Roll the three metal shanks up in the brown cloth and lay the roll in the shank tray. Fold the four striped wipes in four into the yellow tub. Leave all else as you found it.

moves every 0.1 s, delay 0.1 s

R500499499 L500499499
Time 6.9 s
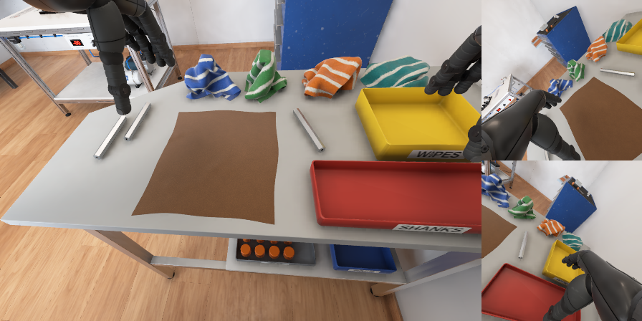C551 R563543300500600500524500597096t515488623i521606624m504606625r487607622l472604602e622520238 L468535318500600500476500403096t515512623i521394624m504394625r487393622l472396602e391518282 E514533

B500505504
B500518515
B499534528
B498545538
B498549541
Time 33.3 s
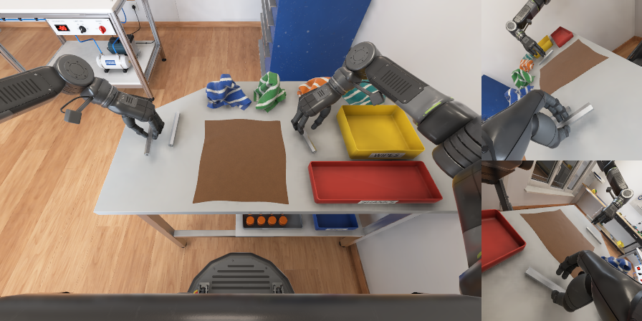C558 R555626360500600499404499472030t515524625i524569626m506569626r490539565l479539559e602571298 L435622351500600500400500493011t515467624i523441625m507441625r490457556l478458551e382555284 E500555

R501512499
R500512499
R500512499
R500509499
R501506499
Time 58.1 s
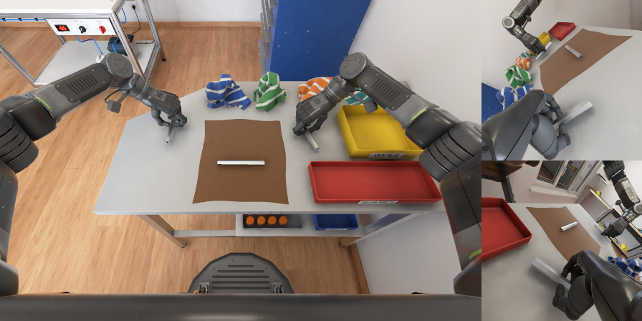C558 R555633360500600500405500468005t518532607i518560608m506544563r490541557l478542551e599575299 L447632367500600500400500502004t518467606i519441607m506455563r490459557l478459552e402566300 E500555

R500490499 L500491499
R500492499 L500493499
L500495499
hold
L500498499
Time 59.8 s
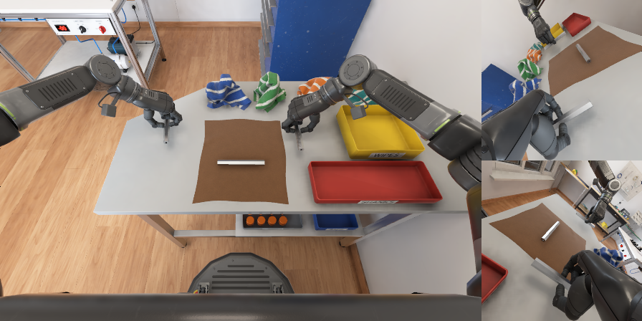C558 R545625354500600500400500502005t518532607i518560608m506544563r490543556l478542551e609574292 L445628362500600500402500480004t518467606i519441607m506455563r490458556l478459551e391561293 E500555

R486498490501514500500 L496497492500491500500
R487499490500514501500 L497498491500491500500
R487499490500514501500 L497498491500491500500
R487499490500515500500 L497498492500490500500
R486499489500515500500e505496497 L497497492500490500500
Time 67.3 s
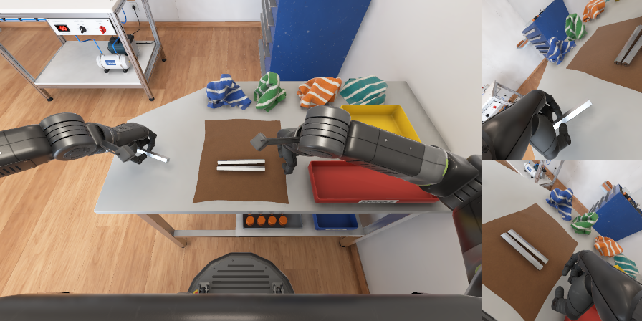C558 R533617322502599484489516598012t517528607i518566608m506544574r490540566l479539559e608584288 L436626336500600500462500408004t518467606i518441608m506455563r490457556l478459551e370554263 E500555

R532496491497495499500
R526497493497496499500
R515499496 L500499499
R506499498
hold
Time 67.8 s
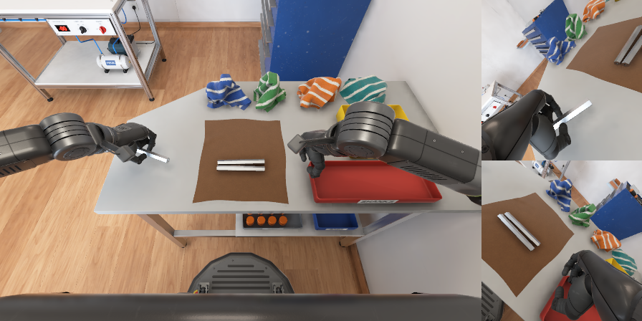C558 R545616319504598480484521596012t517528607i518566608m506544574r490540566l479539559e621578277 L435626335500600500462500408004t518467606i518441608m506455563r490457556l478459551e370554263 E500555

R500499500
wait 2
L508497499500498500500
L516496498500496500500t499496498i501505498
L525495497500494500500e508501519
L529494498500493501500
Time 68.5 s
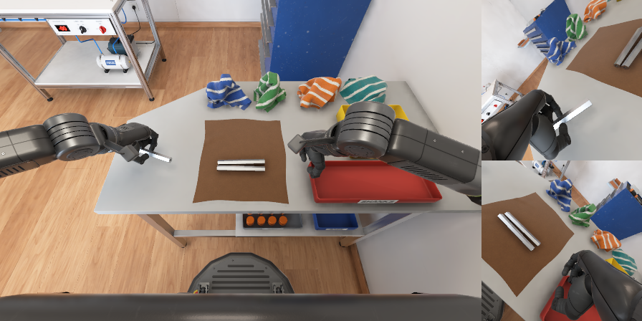C558 R545616318504598479484521596012t517528607i518566608m506544574r490540566l479539559e621578277 L438625335500600500464500407004t518467606i518441608m506455563r490457556l478459551e371555265 E500555

L534493498500492501500
L537494497500492500500
L539495496500492500500
L540495496500492500500
L539496497500492500500
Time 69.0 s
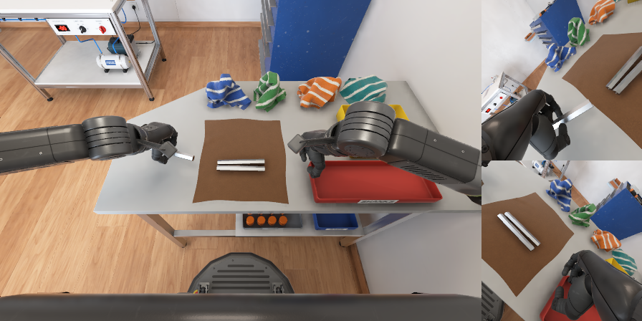C558 R545616318504598479484521596012t517528607i518566608m506544574r490540566l479539559e621578277 L453623334500600500476500403004t517467606i518441608m506455563r490457556l478459551e378558279 E500555

L538497497500493500500e530508534
L538499497500494500500e533508533
L539500497500495500500e536509532
L542502497500495500500e541512531
L544503498500495500500e544512529
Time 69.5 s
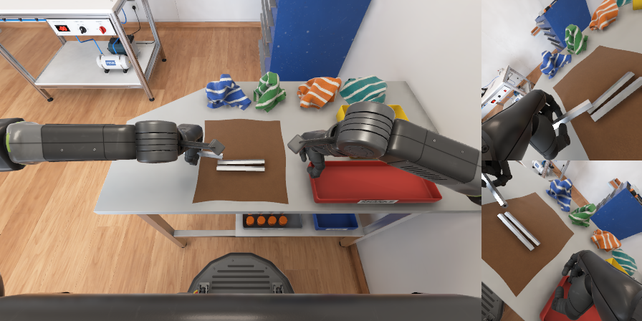C558 R545616318504598479484521596012t517528607i518566608m506544574r490540566l479539559e621578277 L475622332500600500489500401004t517467606i518441608m506455563r490457556l478459551e394563296 E500555

L543504498500495500500e545512526
L541504497500496500500e544512521
L537505497500496500500e540511516
L531505498501497500500
L521506498501498500500
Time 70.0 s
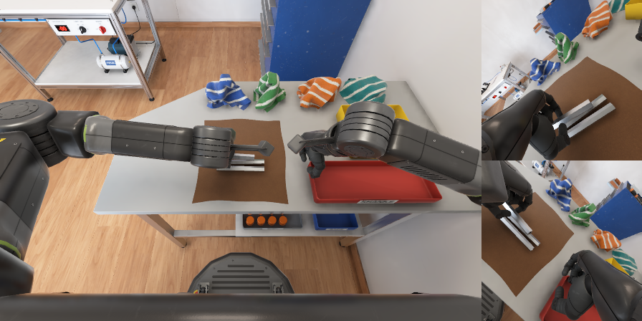C558 R545616318504598479484521596012t517528607i518566608m506544574r490540566l479539559e620578277 L496625331500600499497499400004t517467606i518441608m506455563r490457556l478459551e416569308 E500555

L513505498
L506506499500499500500
L501508499
L499509499
L499509499
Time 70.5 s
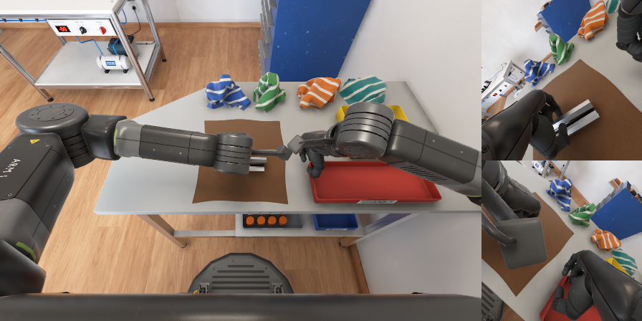C558 R545617319504598479484521596012t517528607i518566608m506544574r490540566l479539559e620578277 L503629331500600500499500400004t517467606i518441608m506455563r490457556l478459551e423573309 E500555

L499508499
L499507499
hold
hold
hold
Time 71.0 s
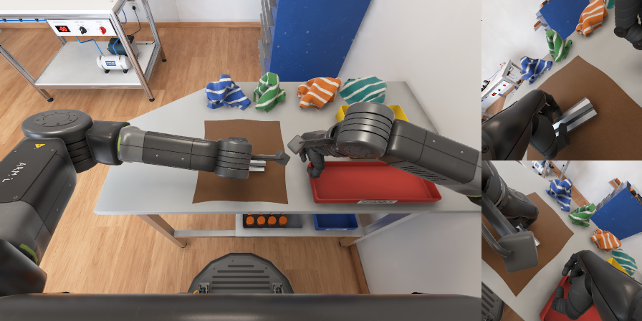C558 R545617319504598479484521596012t517528607i518566608m506544574r490540566l479539559e620578277 L502633331500600500499500400004t517467606i518441608m506455563r490457556l478459551e423575309 E500555

hold
hold
L499499500
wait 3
L499499499t500498499i500502499
Lt499500500i500501500
Lt500501500i500499500
Lt500502500i500499500
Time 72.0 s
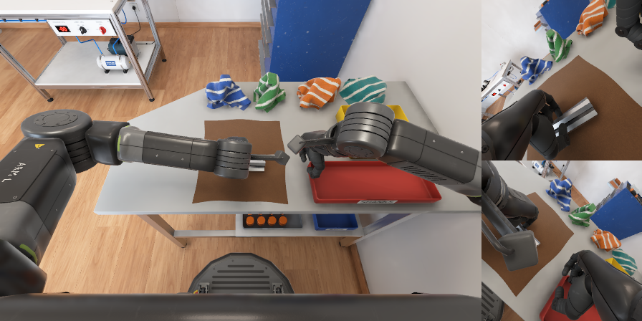C558 R545617319504598479484521596012t517528607i518566608m506544574r490540566l479539559e620578277 L502633331500600500499500400005t517467607i518440608m506455563r490457556l478459551e423575308 E500555

Lt500503500i500498499
Lt500504501i500497500
Lt500504500i499494500m500501504r500501504l500501502
Lm500501507l501502505
Lm500502507r500503504l500501504
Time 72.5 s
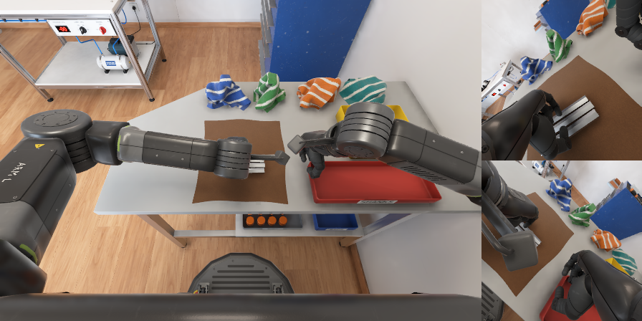C558 R545617319504598479484521596012t517528607i518566608m506544574r490540566l479539559e620578277 L502633331500600500499500400012t517473607i518435608m506456565r490458558l478459553e423575309 E500555

Lm500500506r500501505
Lm500500504r500501505l500500502
Lm500499503r500500504
hold
Lr500500502l500500502
Lr500500501
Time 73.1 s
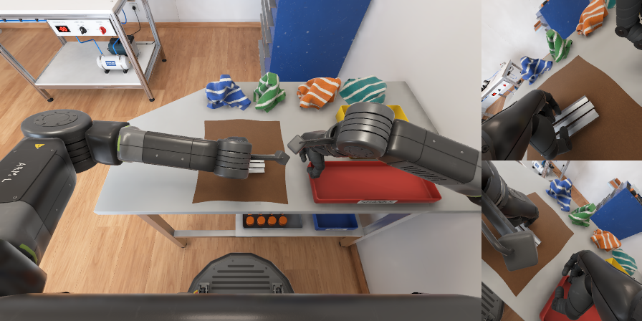C558 R545617319504598479484521596012t517528607i518566608m506544574r490540566l479539559e620578277 L502633331500600500499500400014t517473607i517433608m506456574r490460566l478460558e423575308 E500555

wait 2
L498491499l501501501
L497483499499500500500e497489503
L496477499498500500500e495485504
L495477499497500500500e494484504
L492480499497500500500e491489501
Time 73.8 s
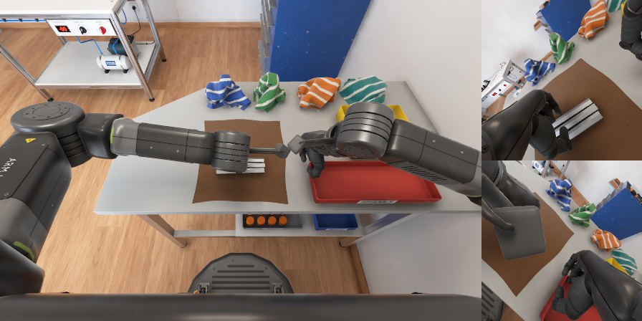C558 R545616319504598479484521596012t517528607i518566608m506544574r490540566l479539559e620578277 L501627331500600498499498400014t517473607i517433608m506456574r490460566l479461560e422571309 E500555

L488485498497501500500e487492498
L482489496496502500500e481493495
L476491494496502500500e475492492
L471492491496503500500e470491488
L467492490496504500500e465490484
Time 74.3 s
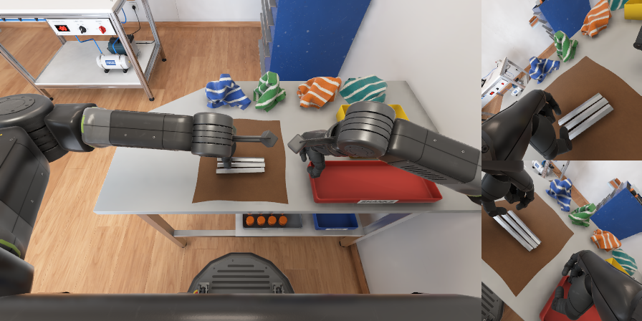C558 R545616318504598479484521596012t517528607i518566608m506544574r490540566l479539559e620578277 L493620329499600492497492400014t517473607i517433608m506456574r490460566l479461560e415566308 E500555

L464492489496505500500e463489481
L463493488495505500500
L462494488495505500500
L462495489496505501500
L464496489496504501500
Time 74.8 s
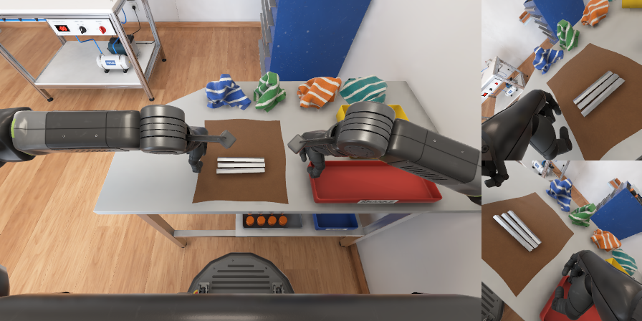C558 R545616318504598479484521596012t517528607i518566608m506544574r490540566l479539559e621578277 L477617324499599485489485402014t517473607i517433608m506456574r490460566l479461560e396562298 E500555

L468496490497504500500
L473497491497504500500
L478498493
L487499496498502501500
L495499498
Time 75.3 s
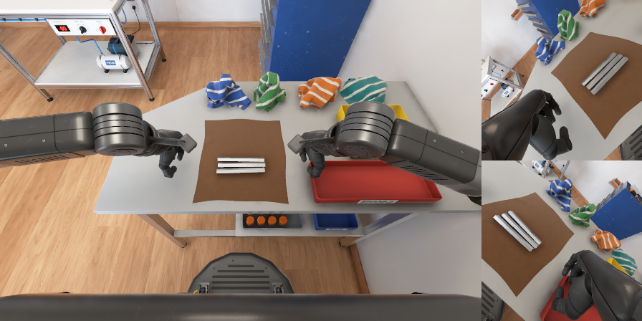C558 R545616319504598479484521596012t517528607i518566608m506544574r490540566l479539559e621578277 L462616320497598480483480404014t517473607i517433608m506456574r490460566l479461560e382558285 E500555

L500499499500500500500
hold
hold
Lt501500501i500499502m500500501
Lt501506508i499492510m499499510
Lt502520517i501478517m499491532
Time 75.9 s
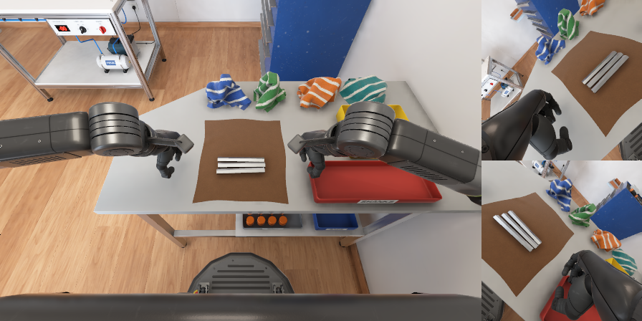C558 R545616318504598479484521596012t517528607i518566608m506544574r490540566l479539559e621578277 L460616319496598480483480404014t517474607i517432610m506456575r490460566l479461560e381558283 E500555

Lt501530516i503468513m499463547
Lt498530507i504474505m501441538
Li505486500m501448518
Lt497510498i504495499m501473502
Lm500490499
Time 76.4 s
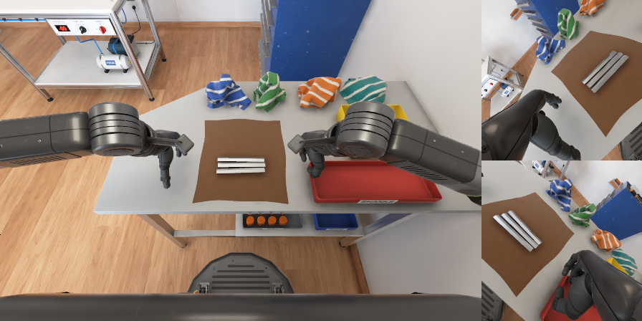C558 R545616318504598479484521596012t517528607i518566608m506544574r490540566l479539559e621578277 L460616319496598480483479404096t517509624i522395625m506399626r490460566l479461560e381558283 E500555

hold
Ri500500501 Li501497499m500498500
Rt501496505i499506508m500500507
Rt500484515i499518516m499508528
Rt501471517i503531515m499535546
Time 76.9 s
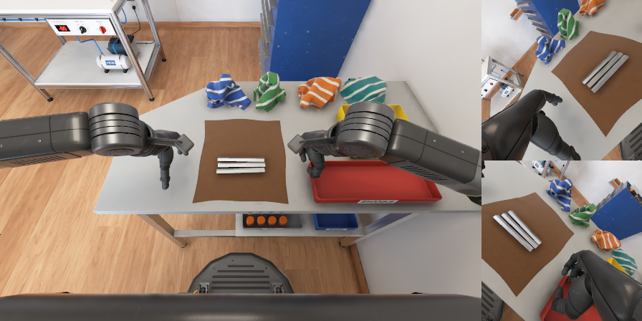C558 R545616318504598479484521596016t518526610i517570614m506543579r490540566l479539559e621578277 L460616319496598480483479404096t515513623i524395625m506393625r490460566l479461560e381558283 E500555

Rt499469510i504528507m499558541
Rt498477502i505519500m501552521
Rt497489499i505508499m501530504
Rt498494499m501511500
Ri502501500m501504500
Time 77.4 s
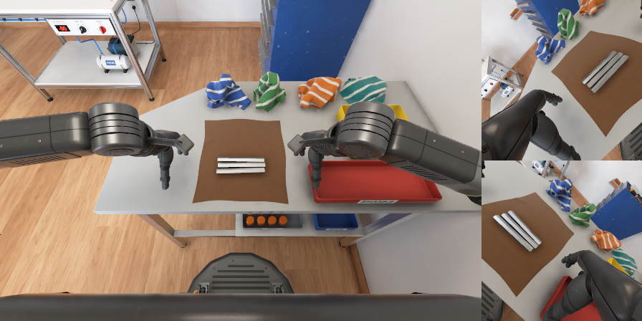C558 R545616318504598479484521596096t516490624i523605624m506604625r490540566l479539559e621578277 L460616319496598480483479404096t515513623i524395624m506393625r490460566l479461560e381558283 E500555

hold
R500500499t500506501i500493501m500495499 L500500499t500490502i500505501m500505500
R499501498501499500500t500512502i500488501m500489500 L501501498500501500500t500485502i500511501m500511500
R497502497501497501500t500515501i500489500m500488500 L503502497501503500500t500485501i500511500m500512500
R496502497502496501500m500488500 L504502497502504500500t500490500i500507499m500512500
R495502496502496500500i500493499m500488500 L505502496502504500500t500491499i500508499m500512500
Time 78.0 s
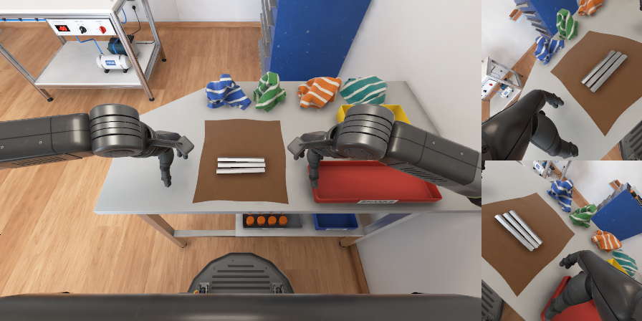C558 R545617318504598480482520596082t515498624i524593626m506596625r490540566l479539559e621578277 L461617319496598480481480404079t515499625i524406626m506403625r490460566l479461560e381558283 E500555

R494503495502496500500i500489500m500488500 L505503495502504499500t500488500i500512500m500512500
R493504494502495501500t500501498i500488500m500488500 L506504495502505499500t500488500i500512500m500512500
R493505494503495501500t500507500i500488500m500488500 L506505495503506499500t500489500i500512500m500512500e501501500
R493505494503494501500t500512500i500488500m500488500 L508505494503506499500t500491500i500512500m500512500
R492505494503494501500t500511500i500489500m500493500 L508505493503506499500t500491500i500511500m500510500
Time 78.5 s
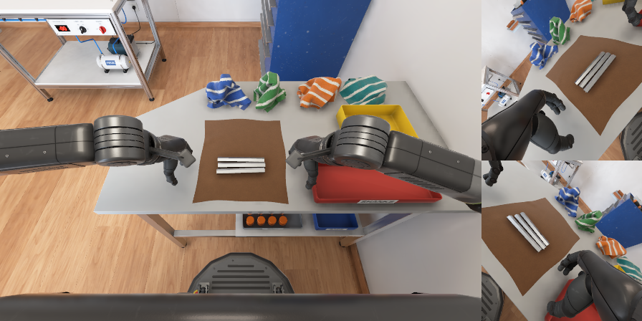C558 R542619316504599484474516595057t515506624i524579625m506577625r490540566l479539559e621580276 L464619317496599484473484405046t515483625i524422625m506422625r490460566l479461560e382560283 E500555

R492506493503493501500t500510500i500495500m500495500 L508506493503507499500t500498499i500502499m500502499r500500499l500500499
R492506493503493501500t500510500i500496500m500497500 L508506493503507499500t500501500i500501500m500501500r499500500l500499500
R492506493503493501500t500501500m500498500 L508506493503507499500t500501500r500500501l500499500
R491506493503493502500t500504499i499495499m500495499r500500498l500500499 L508506493503507498500t500496500i500503500m500503500r500499500
R492506493503493502500t500504500i500499500m500499500r500500501l501500500 L507506494503506498500t500499500i500501500m500501500r501500500l500501500
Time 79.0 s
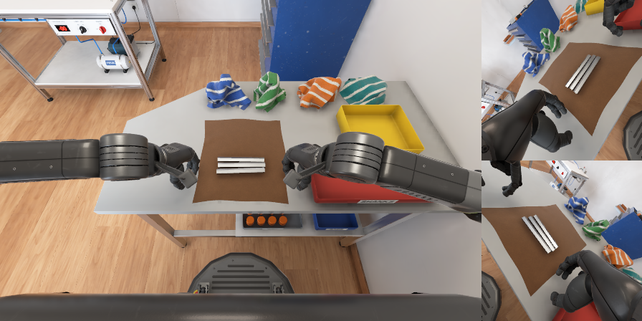C558 R538622313504599490464511593032t515521625i524568625m506568625r490540566l479539559e621582274 L467622314496599490463489408033t515477624i524429625m506430625r490460566l479461559e382562284 E500555

R492505493503494501500t500504500i500499500m500499500r500500501 L507506494503506499500t500498500i500501500m500501500l500501500
R492505493503494501500t500507499i500498500m500498500r500500499l500500499 L508505494503506499500t500494499i500503500m500503500r500500498l500500499
R492506494503494502500t500501500i500501500m500501500r500501500l500500501 L508505494503506498500t500499500i500501500m501500500r499500500l501500500
R493505495502494502500t500501500i500502500r500500501 L507505494502506498500t500495499i500502499m500503499r499500499l501500499
R494505495502495501500r500500501l500500501 L506505494502506499500t500502500i500499500m500499500r500500501l500500501
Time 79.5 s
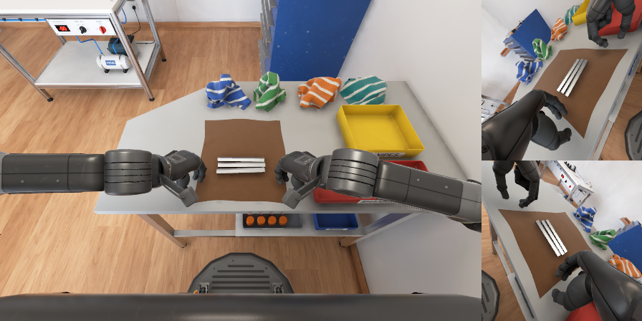C558 R534625310503600495453506588023t515527624i523565625m506565625r490540565l479539559e621584272 L471625311497600495452494412025t515472624i524433625m506433625r490460565l478461559e382565283 E500555

R494504495502495501500 L505504495502505499500
R495504495502495501500e501499498 L505504496502504499500i500499501m500499501
R496503496502496501500 L504503497502504499500
R497502498502497501500 L504502497501503499500
R497502498 L502502498501502499500
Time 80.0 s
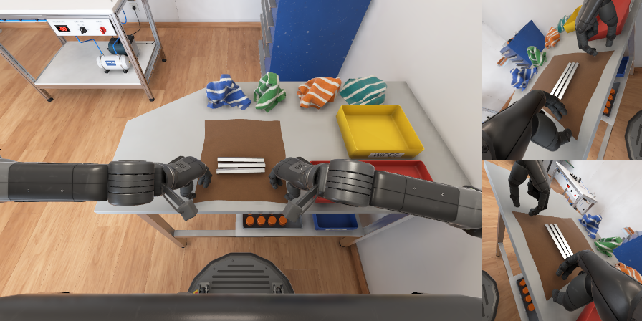C558 R530628308501600499445501583026t515526624i524567625m506567625r490540566l479539560e621585271 L474628309499600499444499417027t515474624i524432626m506432626r490460566l478461560e383567282 E500555

hold
hold
L500499500
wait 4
R499499500 L501500500
hold
hold
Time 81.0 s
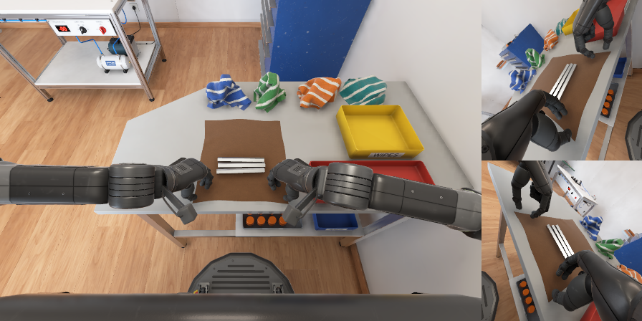C558 R530629308500600500443500582026t515526624i524567625m506567625r490540566l479539560e621586271 L475629309500600500442500418027t515474624i524432626m506433626r490460566l478461560e382568282 E500555

hold
R500501500 L500501500
R500503500500500501500 L500503500
R500506500501499501500 L500505500501500499500
R501507500 L500506500
R501507500501500501500 L499507500501500499500
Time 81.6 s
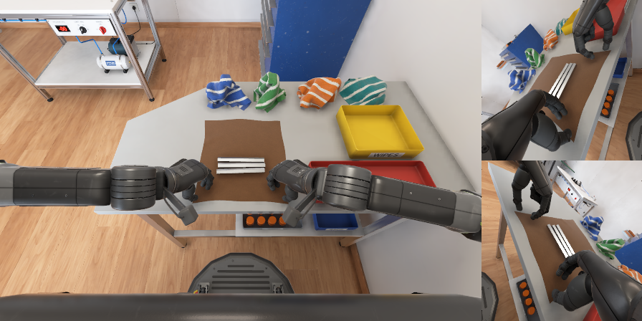C558 R529630308500600501443499582026t515527624i524567625m506567625r490540566l479539560e621586270 L475630309501600501442501418027t515474624i524432626m506433626r490460566l478461560e383569282 E500555

R500507500501500501500 L500507500501500499500
R500506499501500501500 L500506500
R500504500 L500505500501500500500
R500502500
R500502500501500500500
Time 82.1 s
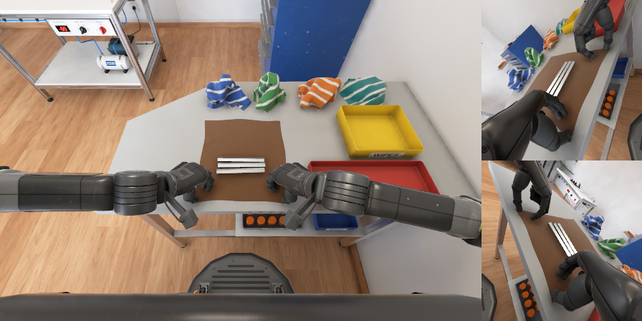C558 R529633308498600502443497582026t515527624i524567625m506567625r490540566l479539560e621587268 L475633309502600503442503418027t515474624i524432626m506433626r490460566l478461560e382571281 E500555

Lt500500501
Rt500499500
hold
Rt500504500i500496500m500495500 Lt500496500i500506500m500506500
Lt500495500
Ri500495500m500495500 Lt500494500i500507500m500506500
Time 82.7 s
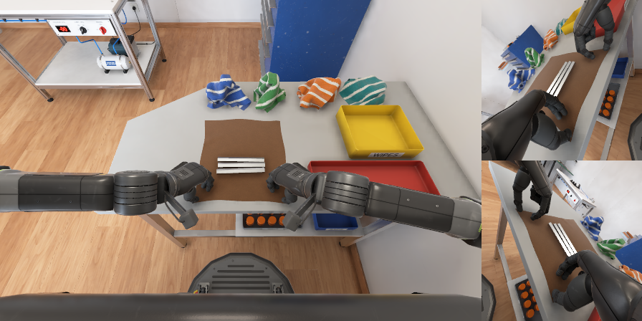C558 R529633308498600503443496582025t515527624i524566625m506566625r490540566l479539560e621587268 L475633309502600503442503418025t515473625i524434626m506434626r490460566l478461560e382571281 E500555

Rt500503500i500495500m500495500 Lt500495500i500507500m500506500
Rt500503500i500495500m500495500 Lt500495500i500507500m500506500
Rt500503500i500495500m500495500 Lt500494500i500507500m500506500
Rt500503500i500495500m500495500 Lt500494499i500507499m500506499
Rt500503500i500495500m500495500 Lt500494500i500507499m500506500
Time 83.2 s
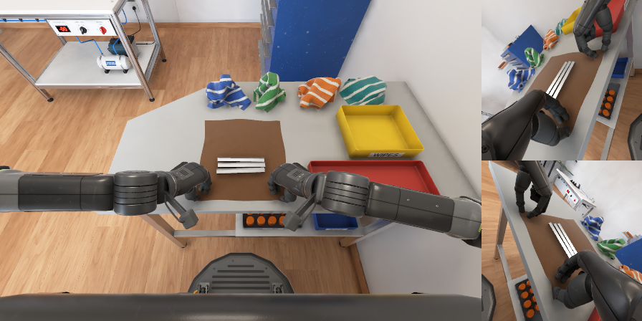C558 R529633308498600503443496582012t515532624i524559625m506558625r490540566l479539560e621587268 L475633309502600503442503418009t515467625i524444626m506443626r490460566l478461560e382571281 E500555

Rt500503500i500495500m500495500 Lt500494500i500506499m500506500
Rt500503501i500495500m500495500 Lt500495500m500505500
Rt500504501i500494500m500495500 Lt500492499i500503499m500504499
Rt500504500i500494499m500495500 Lt500492499
R501502501t500506500
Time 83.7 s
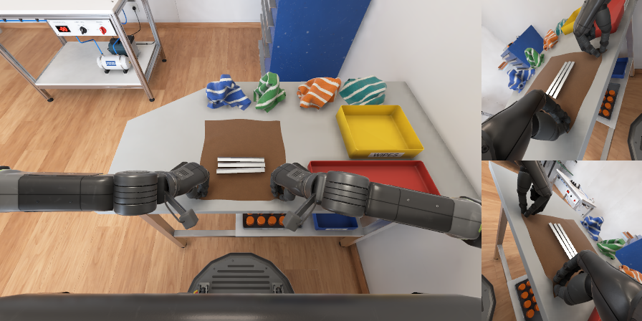C558 R529633308498600503443496582000t515536625i524551626m506550626r490540566l479539560e621587268 L475633309502600503442503418000t515461625i524452625m506452626r490460566l478461560e382571281 E500555

Rt500506500 Lt501491497i498504499m500504498
Rt500506500 Lt503478490i496510496m499511494r500500498l501500498
Rt500507499 Lt504466482i494515492m497516490r500500497
Rt501509496i498495498m499495497 Lt505464481i493517492m499517489l501500497
Rt502522490i496489495m498489493r500500497l500500498 Lt505469483r500500497l501500497
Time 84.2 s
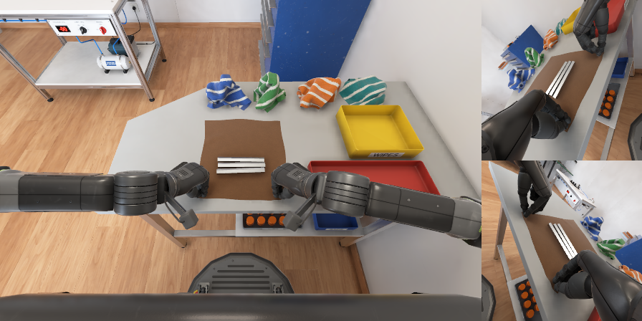C558 R529633308498600503443496582000t515541626i525549625m506548626r490540566l479539560e621587268 L475634309501600503442503418000t515454623i525453625m504456624r490460564l479461558e382571281 E500555

Rt504533483i494484492m498484490l501500497 Lt504471483r500500497
Rt504535481i493483492m497483489r500500497 Lr500500497l500500498
Rr500500497l501501497 Lr500500497l500500498
Rt504532482r500500497 Ll500500498
Rr500500497l500500498 Lr500499497l500499498
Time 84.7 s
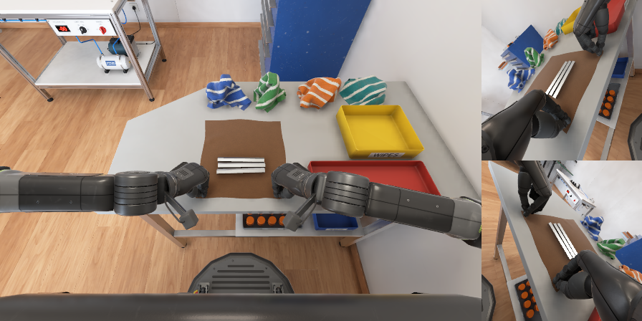C558 R529633308498600503443496582000t515546624i524547625m506546625r490540563l479539557e622587267 L475634309502600503442503418000t516452623i524453625m505456624r490460560l479461555e382571281 E500555

Rr500500497l500500498 Ll500499498
Rl500500498
Rr500501497l500501498 Lr499499499l500499499
R500499500499501500500l500501498 L500498500l500499499
R500497501 L500496501499500500500r499499499
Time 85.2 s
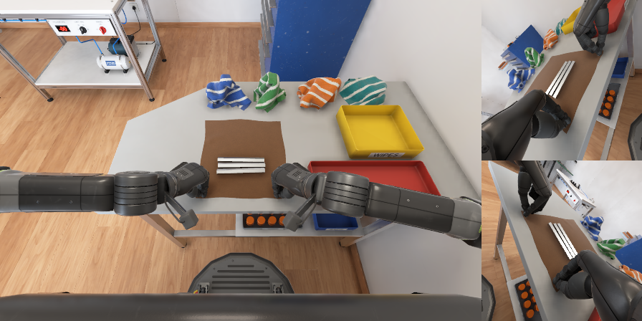C558 R529633308498600503443496582000t515546624i524547625m506546625r490541558l479540553e621587267 L475634309502600503442503418000t516452623i524453625m505456624r490459557l478459552e382571281 E500555

R500494502498500500500r499501499l500501499 L500493502t504471483r500499499l500499499
R500491503498499500500l500501499 L500491503498500500500r500498499
R500490503497500500500r500501499 L500490502497500500500e500490505
R500490503497500500500r500501499 L500490503497500499500t499505502i499498501m501494502r500500501l501500501e500488505
R500490503497500500500r500501499 L501491502497500499500i499497501r500502504l501502504e500491504
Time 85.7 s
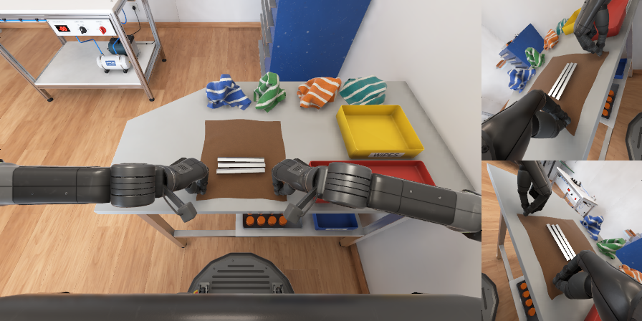C558 R529630309498600499443500582000t515546624i524547625m506546625r490542556l478542551e621586269 L475630310502600499442500418000t516452623i524453625m505455624r490457556l478458551e382568282 E500555

R500491502498500500500t500497501i500503501m500505501r500500503l501499503 L500491502498500500500t499504501r500502506l501502506
R500492502498500500500r500499506l501498505 L500492502498500500500t500500499i499501499m500498500r500502506l500502505
R500494501r500498507l501498506 L500494501t500499499i499503499r500500503l500501502
Rt501506498i499497499m500499499r500499503l500499502 Lt500498499r500500499l500500499
Rt500504498i499497499m500499499r500501498l500501498 Lt501501499i500500499m500497501
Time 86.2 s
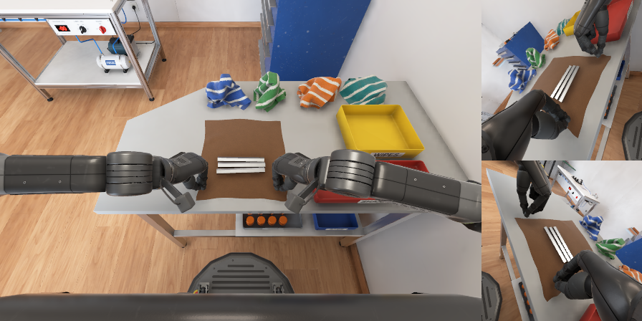C558 R529626310498600496443502582000t516544624i524551626m506550625r490541562l479540556e621584272 L475626310502600496442498418000t515454623i524450626m506453624r490459563l478461557e382565283 E500555

R500499500t500500499i500499499m500501500r500501498l500501498 L500499500r500500499l501500500
Rr500500501l500500501 Lm499497502r500500501
Rt500501499m499500500 Lt501500500m499497502r500500501
Rt501502499i499498499r500500501l500500501 Lt501500499i501497501r500499500l500499499
Rr500500499l501500499 Lt500502500i502494502m499496501r500500499
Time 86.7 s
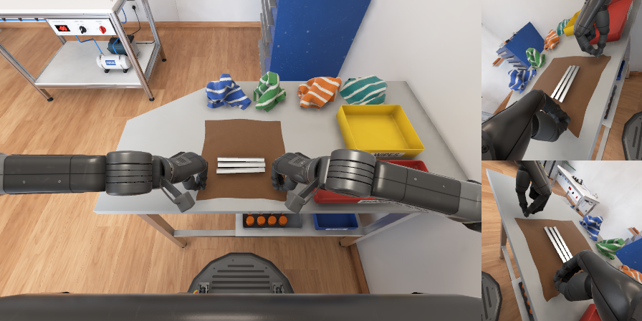C558 R529626310498600496443502582000t516544623i525551625m505550625r490541562l478540556e621584272 L475626311502600496442498418000t515456623i524451625m505452624r490459562l479461556e382565283 E500555

Lt500514503i503483504m499488504r500500502l500501501
Lt499537504i502463502m500468506r499502527l503506513
Rt500502499 Lt500547501i499455498m500454503r496473556l500494540
Lt501540498i497464496m499458498r495443555l495460550
Rr500500499 Li498476495m499475497r498440531l489434531
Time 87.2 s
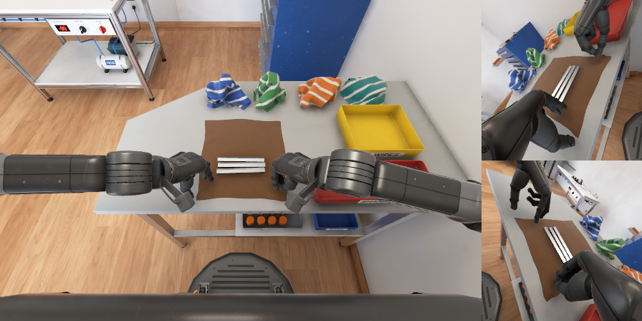C558 R529626310498600496443502582000t515544623i525551625m505550625r490541561l479540555e621584272 L475626311502600496442498418068t515495626i526411629m504413630r488450607l480463585e382565283 E500555

Ri500499500 Li497486496m500489497r501463505l493449509
Lt499506499m500494498r502485498l498474495
Li498497499r500491498l501491496
Rt500501500i500499500 Li499500500m500498499l501493496
Rt500491502i501510503m500506502r500499502 Lt500499500i499501500m501500499l500496498
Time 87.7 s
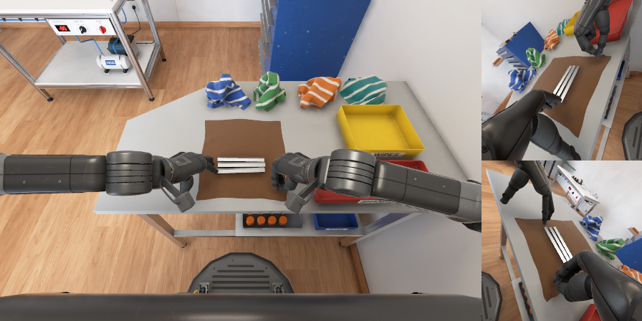C558 R529626310498600496443502582000t515544623i525551626m505550625r490541561l479540555e621584272 L475626311502600496442498418096t515513623i522393624m503393626r487395622l472399604e382565283 E500555

Rt499471504i503528504m500520505r500497520l502496509 Lt500499500r500499500
Rt499462503i499543500m500540504r497515549l501500533
Rt501458499i497539497m499547499r496552557l497528551 Ll500499500
Rt501470497i495526495m499533497r496562539l489562538
Ri496514496m499515497r500546512l490560514
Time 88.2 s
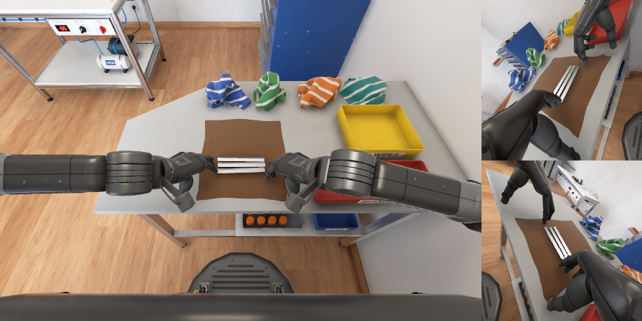C558 R529626310498600496443502582080t516501626i525597627m504595628r487570620l477551602e621584272 L475626311502600496442498418096t515512623i521394624m504393625r487393622l472396602e382565283 E500555

Rt499490498m500507498r501521500l497535496
Rr501511498l501513494
Rt499501500i499500500r500504498l502503498 Lt500498501i500501501m500501500l500501501
Rt500510502i500493501m500495500r500496499l501494503 Lt500488501i500511501m500507500r500506500l500505503
R500500500t500516502i500488501m500489500r500489500l500490504 L501500500500501501500t500483501i500516501m500512500r500512500l500509505
